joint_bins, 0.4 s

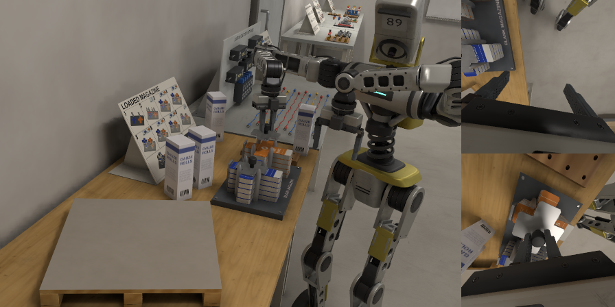R joints 88 85 -83 137 -86 91 166, 292 -290 190, 3 5 -100, -92 39 -1, 25. L joints 122 22 -110 109 -63 75 92, 368 46 246, 0 0 -100, -25 97 0, 110. Torso joints 473. Base. Camera 1496 731 771, -65 -64 -40, -73 68 9

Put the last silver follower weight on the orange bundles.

119 127 122 129 116 119 129 24 128 128 128 128 128 128 128 255 128 128 128 128
